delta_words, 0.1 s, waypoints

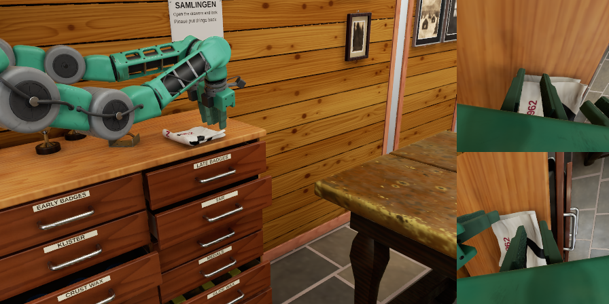R -45 317 1113, 0 93 36, 65 27 -71, 26. L -85 336 1219, 12 99 7, 48 0 -88, 30. Base. Camera 1309, -2 34 94, 100 5 0

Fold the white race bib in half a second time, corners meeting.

R left 1 up 4 near 2 tipaway 0 L right 1 down 1 cw 1 B500500500
